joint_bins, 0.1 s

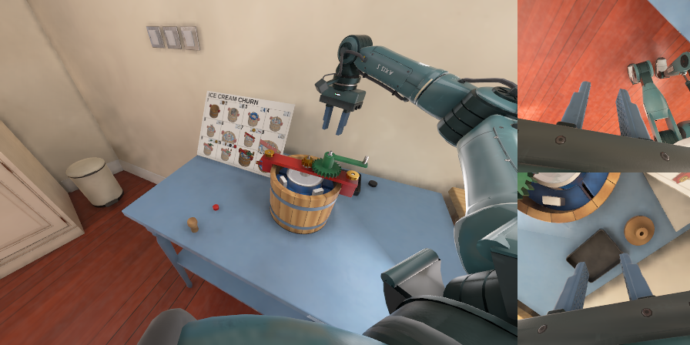R joints 103 57 -89 63 -88 104 81, 520 -465 244, -1 2 -100, 97 26 0, 41. L joints 122 69 -101 111 107 -104 16, 387 331 273, 0 0 -100, -44 -90 0, 34. Torso joints 305. Base. Head -23 39. Camera 108 -33 504, 72 -30 -63, -39 -92 0

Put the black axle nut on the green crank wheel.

128 128 128 128 128 128 126 102 128 128 128 128 128 128 128 79 128 128 128 128 128 128
